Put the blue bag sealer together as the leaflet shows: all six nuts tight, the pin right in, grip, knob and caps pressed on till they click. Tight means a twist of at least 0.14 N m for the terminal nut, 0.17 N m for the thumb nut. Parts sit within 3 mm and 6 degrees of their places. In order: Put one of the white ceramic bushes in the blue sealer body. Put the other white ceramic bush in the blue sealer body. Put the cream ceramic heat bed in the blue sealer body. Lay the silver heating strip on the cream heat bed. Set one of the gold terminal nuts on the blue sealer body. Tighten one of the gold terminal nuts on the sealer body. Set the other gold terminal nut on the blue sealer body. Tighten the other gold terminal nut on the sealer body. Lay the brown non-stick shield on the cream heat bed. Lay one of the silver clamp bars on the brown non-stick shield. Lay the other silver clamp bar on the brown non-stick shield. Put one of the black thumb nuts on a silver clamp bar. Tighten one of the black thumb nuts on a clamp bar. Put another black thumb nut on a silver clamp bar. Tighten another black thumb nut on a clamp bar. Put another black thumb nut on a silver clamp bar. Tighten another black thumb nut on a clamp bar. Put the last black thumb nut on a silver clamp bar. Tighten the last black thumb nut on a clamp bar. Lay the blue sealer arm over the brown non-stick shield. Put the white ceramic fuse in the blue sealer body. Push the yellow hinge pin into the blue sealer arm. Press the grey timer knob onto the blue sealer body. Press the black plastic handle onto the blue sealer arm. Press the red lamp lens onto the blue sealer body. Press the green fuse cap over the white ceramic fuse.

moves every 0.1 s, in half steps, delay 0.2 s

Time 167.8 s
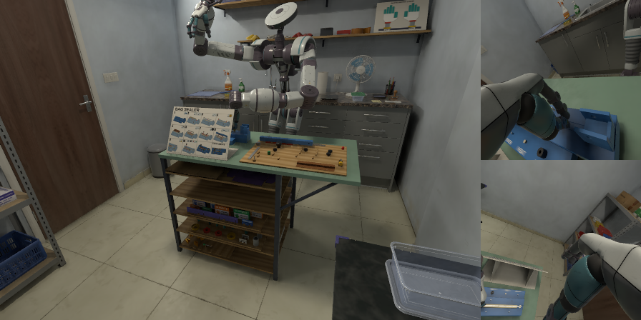C525 R440480680500600500438500422119t521486652i530630654m506630655e421494787 L486623654501599512539510408000t524445649i535435654m506447649e601575633

Lt500485491i497511495m501501499
Lt499495496i499503498m501494501
Lt497511501i501490501m500484504
Lt496520503i502485502m500479505
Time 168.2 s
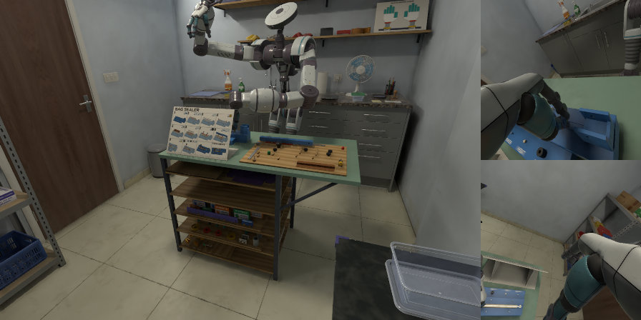C525 R440480680500600500438500422119t521486652i530630654m506630655e421494787 L486623654501599512539510408000t523444649i535435654m506447649e601575633

Li502486502
Lt499512503i500492501m501485504
Lt500503502i498498500m502493502
Lt501500501i498501499m502497500
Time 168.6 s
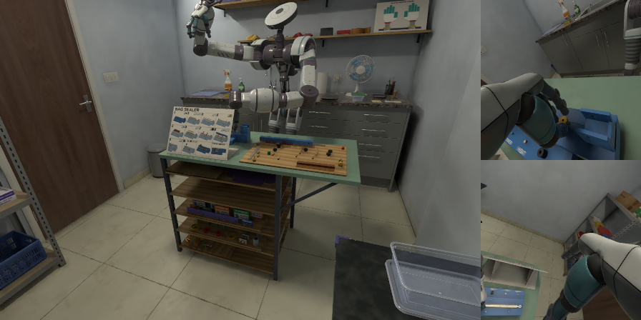C525 R440480680500600500438500422119t521486652i530630654m506630655e421494787 L486623654501599512539510408016t520461651i537422656m507427654e601575633

hold
Lt501499500
Li500501500m500501500
Lt501499500
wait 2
L501508503500484500500t500499501i499501500
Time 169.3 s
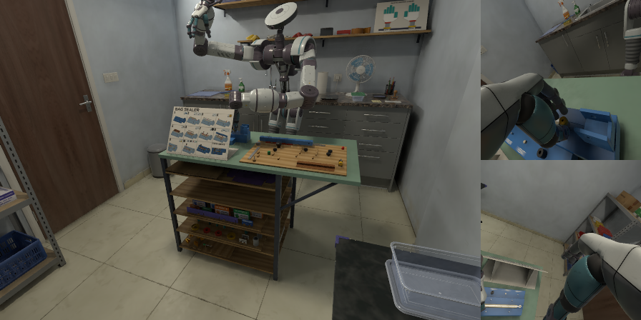C525 R440480680500600500438500422119t521486652i530630654m506630655e421494787 L486623654501599512539510408021t521463653i535421655m509422655e601575633

L503514504500464500500
L505510503499444502500
L505500503499430502500
L505498504499424502500
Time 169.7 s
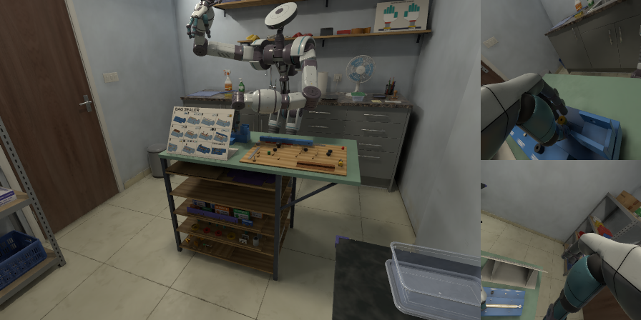C525 R440480680500600500438500422119t521486652i530630654m506630655e421494787 L486625655499599511559510420020t521462653i534422655m509422655e609577633

L503500504499422502500
L503500504498422504500t501500500
L504502502498424504500t501501500
L501500503500426504500
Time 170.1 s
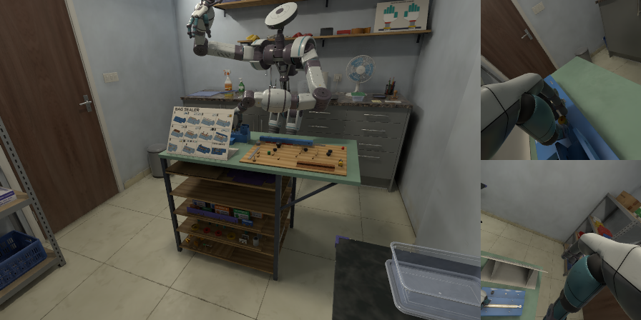C525 R440480680500600500438500422119t521486652i530630654m506630655e421494787 L486624655495599509590508458019t521461653i534422655m509422655e621579634

L501498503500428504500
L502500505498428504500
L501502507497426501500e492560547
L499502506497422501500
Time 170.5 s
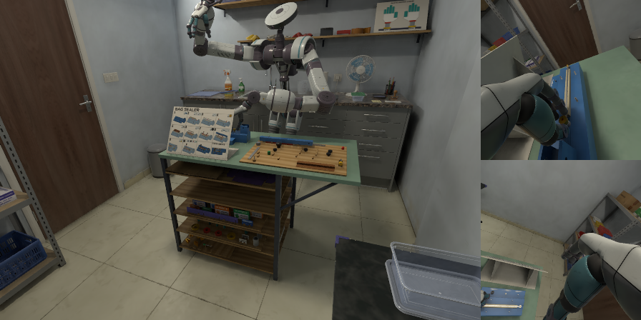C525 R440480680500600500438500422119t521486652i530630654m506630655e421494787 L486624655490599505599510510018t521461653i534422655m509422655e630585638

L497500505496418500500
L497502505496420500500
L497502505496430500500e438552554
L498500504496458500500
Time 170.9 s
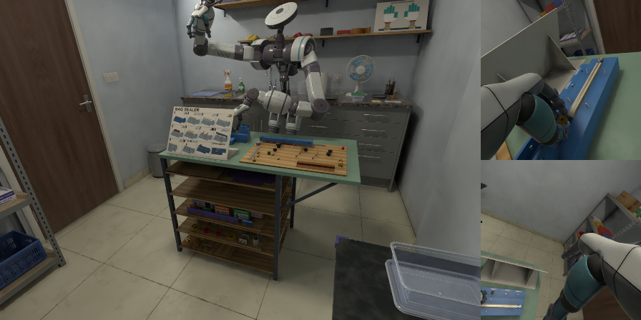C525 R440480680500600500438500422119t521486652i530630654m506630655e421494787 L486625656489599498573510567019t521462653i534422655m509422655e622603654

L499500502496484498500
hold
hold
Lt500498500i500503500m500502500
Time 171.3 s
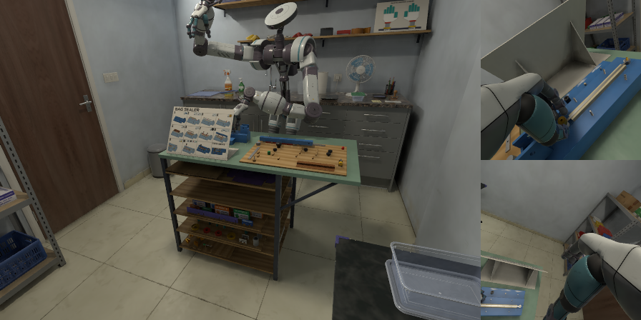C525 R440480680500600500438500422119t521486652i530630654m506630655e421494787 L486625656489599495559511580019t521462653i534422655m509422655e617606657

Lt500495500i500507500m500505500
Lm500505500
Lt499500500i500502499m500505500
Lt500501500m500505500
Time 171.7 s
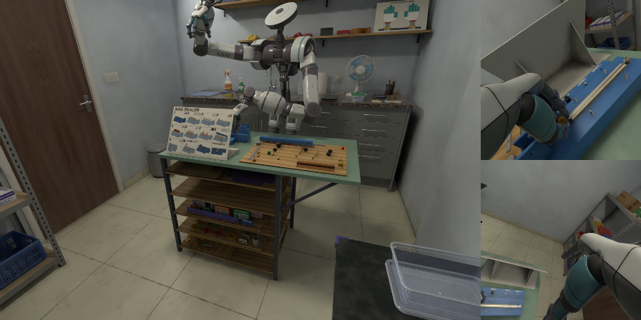C525 R440480680500600500438500422119t521486652i530630654m506630655e421494787 L486625656490599494559511580014t521460653i534426656m509425655e617606657

Lt500498500i500504499m500501500
Lt502486496i499509498m500504497
Lt503476492i498513496m500508495
L502502501500502500500t503476491i497513495m499509495
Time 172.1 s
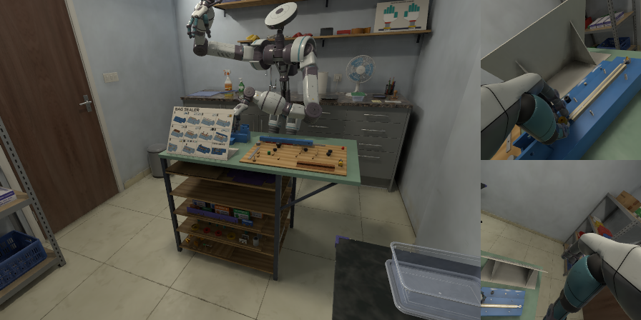C525 R440480680500600500438500422119t521486652i530630654m506630655e421494787 L486625656490599494560511580012t521460654i534427655m509428655e617606657

L502500501500516500500t502478492m499509496
L502498501500532500500
L502498496502550501500t502478492i497514495
L502498496502566501500t502475491i497516494m500511495
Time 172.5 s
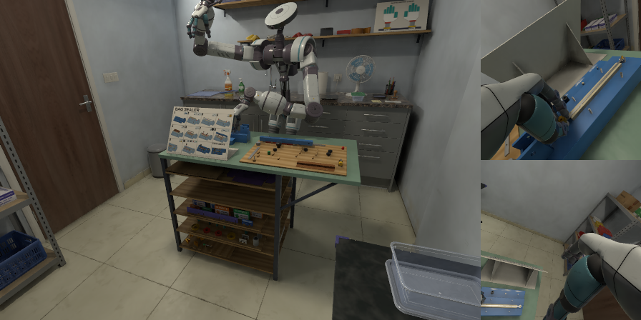C525 R440480680500600500438500422119t521486652i530630654m506630655e421494787 L486625656490599495566511575008t522457653i534428655m508429654e618606657

L502498496502572501500t502472489i496518493m500512494
L500498496502570501500t502471489e538432441
L499498497504564502500t500472489i495519493
L501500498504556502500t498472488m500508496
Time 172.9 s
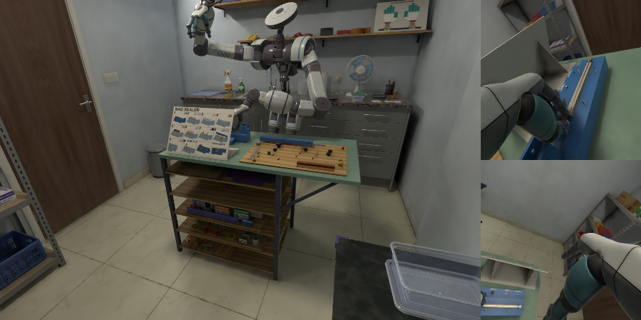C525 R440480680500600500438500422119t521486652i530630654m506630655e421494787 L486625656489599500592510537005t525455653i535428655m508432653e627596647

L500500500502536501500
Lt493473488m500505497
Li496522491m500504498
hold
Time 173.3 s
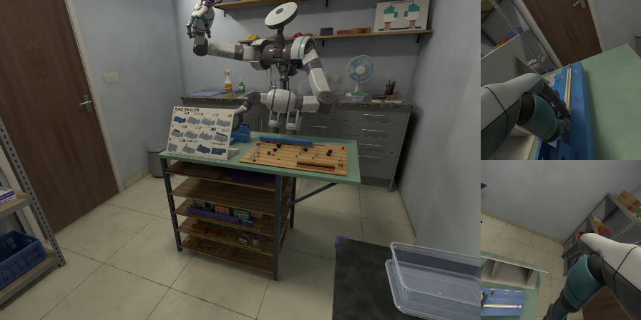C525 R440480680500600500438500422119t521486652i530630654m506630655e421494787 L486625655489599504599511506003t530454652i535426656m508435651e631585638

L498500504500504500500t491473488i495522491m500503498
L498498504500518500500
L497498501501532498500t490474489m500503499
L497498501501540498500
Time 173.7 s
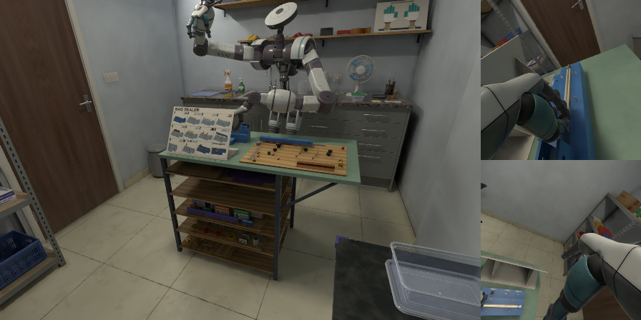C525 R440480680500600500438500422119t521486652i530630654m506630655e421494787 L487625655489599504599511503002t529454652i536427656m508436651e631585638

L497500501500540500500t491474488m501499501
L496500503500526500500
hold
Lt503476490i494524490m501497502
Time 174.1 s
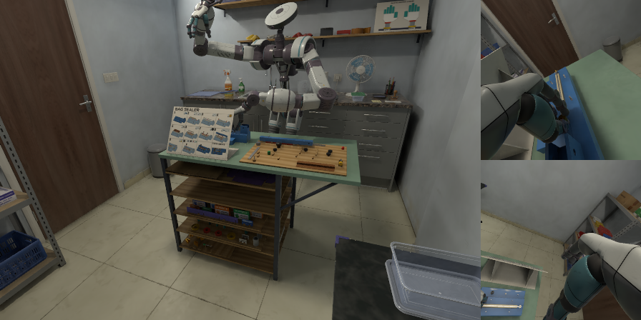C525 R440480680500600500438500422119t521486652i530630654m506630655e421494787 L487625655491599507597511477001t521453652i536426656m508438650e629579634

Lt511481494i493526490m500498503
L501500503500500500500t512478492i494522492m499507498
Li496518494m499509496
Li499512495
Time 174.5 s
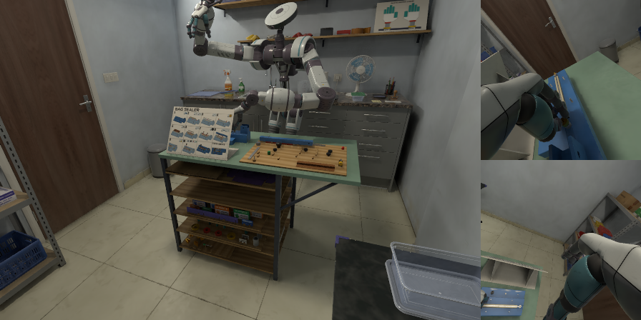C525 R440480680500600500438500422119t521486652i530630654m506630655e421494787 L485623655490599507596511476000t513444648i531434653m509433653e628579634

hold
hold
Lt510483493i498511495m500511493
Lt508493498i499504498m500505496
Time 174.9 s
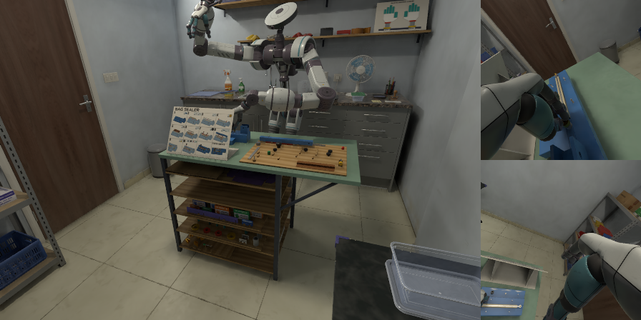C525 R440480680500600500438500422119t521486652i530630654m506630655e421494787 L485623655490599507596512476000t515445649i533435654m508432654e628578634

Lt507509502i500493500m500495499
Lt506518504i501490501m500490501
Lt507520504i501487501m500491501
Lt507520505i501488502
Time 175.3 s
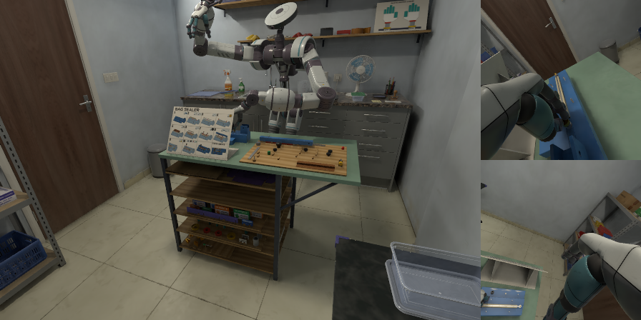C525 R440480680500600500438500422119t521486652i530630654m506630655e421494787 L486623655490599507596512476000t516446649i533433653m509429653e628578633

Lt503509502i500492501
Lt500500501i500498500
Lt498496500i500502500m500501500
Li500503500
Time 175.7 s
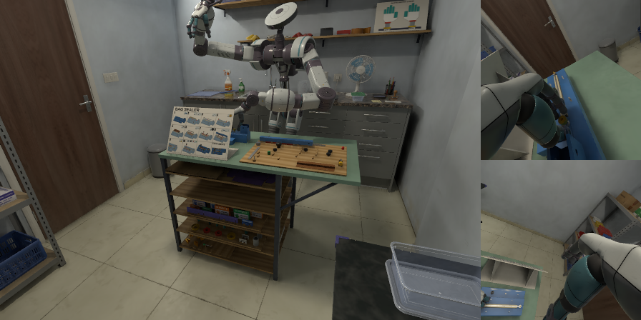C525 R440480680500600500438500422119t521486652i530630654m506630655e421494787 L486624655491599507596511476026t523467654i534419655m509421655e628579634

hold
hold
L501502503501486498500t500499500
L502502505501470498500
